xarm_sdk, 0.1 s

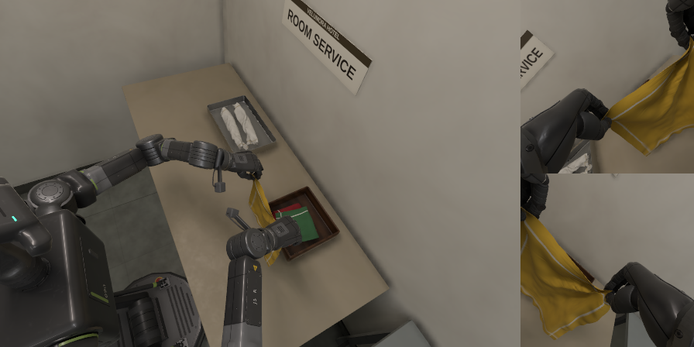R 577 -110 1122, 26 0 -97, 95 17 25, 0, tips 9 51 119, 18 53 124, 3 56 126, -12 49 122, -27 52 110. L 577 110 1122, 26 -1 -97, -95 17 -26, 0, tips 14 -51 120, 18 -58 126, 4 -52 124, -13 -50 122, -28 -52 109. Base. Camera 325 -314 1875, 31 47 -82, 89 -45 8
right.set_servo_cartesian([576.6, -109.6, 1122.2, 165.3, 2.6, 99.4])
right.set_gripper_position(0)
right.move_thumb(8.6, 51.3, 119.4)
right.move_index(17.5, 52.9, 124.3)
right.move_middle(3.2, 55.9, 126.0)
right.move_ring(-12.3, 49.3, 122.0)
right.move_little(-27.3, 51.5, 109.5)
left.set_servo_cartesian([577.3, 110.4, 1122.3, -165.0, 2.2, -99.7])
left.set_gripper_position(0)
left.move_thumb(14.4, -50.6, 119.9)
left.move_index(18.3, -57.7, 125.6)
left.move_middle(3.9, -52.3, 123.9)
left.move_ring(-12.5, -49.9, 121.9)
left.move_little(-27.6, -52.2, 109.2)
base.move(0.0, 0.0, 0.0)

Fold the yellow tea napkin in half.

right.move_thumb(18.9, 68.7, 109.3)
right.move_index(19.4, 38.2, 117.6)
right.move_middle(4.6, 45.9, 120.9)
right.move_ring(-12.3, 49.2, 122.0)
left.set_servo_cartesian([577.3, 110.6, 1122.3, -165.0, 2.3, -99.7])
left.move_thumb(19.2, -68.6, 109.5)
left.move_index(19.4, -38.7, 117.5)
left.move_middle(4.3, -46.7, 120.6)
left.move_ring(-12.6, -49.8, 121.9)
left.move_little(-27.7, -52.2, 109.2)
base.move(0.2, 0.0, 0.0)
